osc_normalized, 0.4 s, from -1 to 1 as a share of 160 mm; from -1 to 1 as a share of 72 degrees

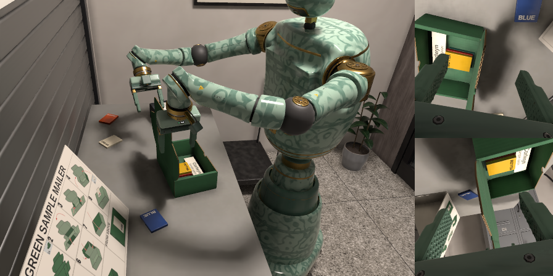R 584 -190 199, -3 71 -71, -100 -1 3, 80. L 587 163 249, -2 -18 -98, 100 0 -2, 80. Base. Camera 826 940 790, -33 -78 -53, -93 37 5

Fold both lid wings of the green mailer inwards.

[0.000, 0.011, -0.012, 0.000, 0.000, 0.000, -0.46, 0.001, -0.005, -0.022, 0.000, 0.000, 0.000, -0.46, 0.000, 0.000, 0.000]
